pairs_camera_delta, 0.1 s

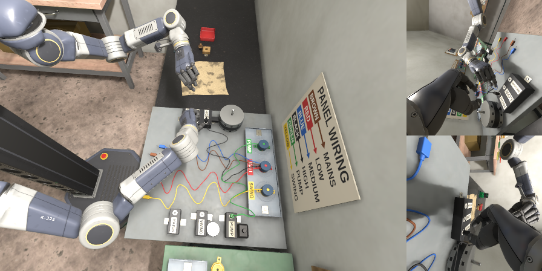R -15 -55 788, 57 -10 81, -60 -72 34, 8, tips 14 32 124, 15 65 126, 7 45 64, -10 42 58, -22 40 52. L -37 -193 749, 49 69 54, 18 -68 71, 10, tips 15 -29 124, 15 -65 126, 7 -44 74, -10 -41 66, -21 -39 59. Base. Camera 752, 3 -45 -89

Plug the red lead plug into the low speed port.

R: position x=-25 y=+20 z=-21 rotation rx=-1.1 ry=-5.4 rz=+8.1 grip=+3 thumb thumb_x=+1 thumb_y=-3 thumb_z=+0 index index_x=+0 index_y=+0 index_z=-1 middle middle_x=+0 middle_y=-1 middle_z=+5 ring ring_x=+0 ring_y=-1 ring_z=+4 little little_x=+1 little_y=-1 little_z=+5 | L: position x=+0 y=+0 z=+0 grip=+1 thumb thumb_x=+0 thumb_y=+0 thumb_z=+0 index index_x=+0 index_y=+0 index_z=+0 middle middle_x=+0 middle_y=+0 middle_z=+0 ring ring_x=+0 ring_y=+0 ring_z=+0 little little_x=+0 little_y=-1 little_z=+0 | base forward=+0 left=+0 turn_left=+0.0
